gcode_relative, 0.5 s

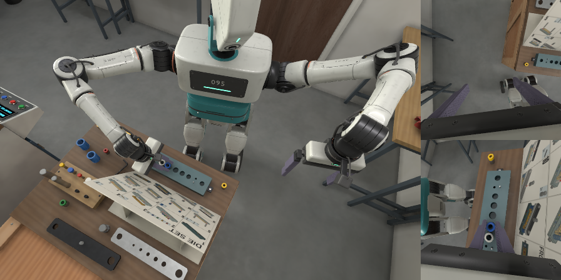R 380 -156 62, -18 34 -92, 92 -27 -28, 25. L 407 330 298, 0 0 -100, 0 -100 0, 128. Base. Camera 678 58 910, -47 -6 -88, -19 98 4

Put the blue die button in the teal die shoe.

T1 G91 G1 X2.8 Y-0.5 Z-3.7 A0.0 B0.0 C0.0 S0.4
